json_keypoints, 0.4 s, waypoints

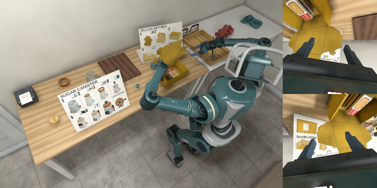R 506 -173 218, 58 41 -70, -57 82 1, 85. L 508 181 218, 59 -39 -70, 55 83 0, 85. Base. Camera -166 822 1159, 45 -35 -82, -53 -85 7
{"right": {"points": [436.0, -222.7, 302.8, 535.5, -216.4, 217.8, 475.5, -130.2, 218.9]}, "left": {"points": [437.1, 227.7, 302.1, 537.2, 224.5, 217.7, 479.4, 136.9, 217.8]}, "base": [0.0, 0.0, 0.000]}

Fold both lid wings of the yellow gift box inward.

{"right": {"points": [491.7, -217.6, 286.8, 591.0, -210.0, 201.7, 529.9, -124.6, 202.8]}, "left": {"points": [485.7, 221.3, 282.2, 585.9, 218.7, 197.9, 528.7, 130.7, 198.0]}, "base": [-0.1, 0.0, 0.000]}
